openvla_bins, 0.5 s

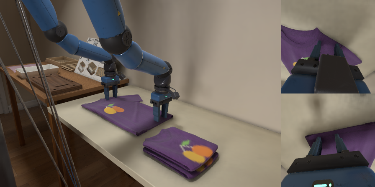R 92 107 943, -2 94 34, -71 23 -67, 45. L -172 17 1190, -2 94 33, 71 -22 67, 45. Base. Camera 1199, 1 -94 -34

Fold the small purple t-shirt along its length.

128 134 131 128 128 128 121 127 134 130 128 128 128 122 128 128 128
